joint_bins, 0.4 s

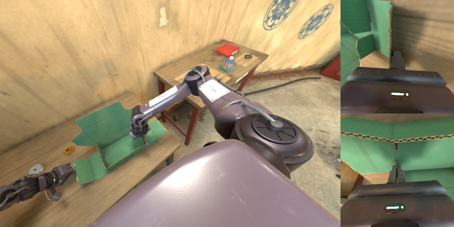R joints 77 29 -112 96 -51 -37 151, 503 -96 42, 41 0 -91, 1 100 0, 3. L joints 63 59 -100 80 -29 19 117, 522 258 24, 24 -55 -80, 0 82 -57, 0. Torso joints 784. Base. Head -38 53. Camera 114 -43 707, 48 -37 -80, -61 -79 0

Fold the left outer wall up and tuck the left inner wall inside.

128 128 128 128 128 128 128 12 138 131 134 156 112 101 139 92 128 128 128 128 128 128
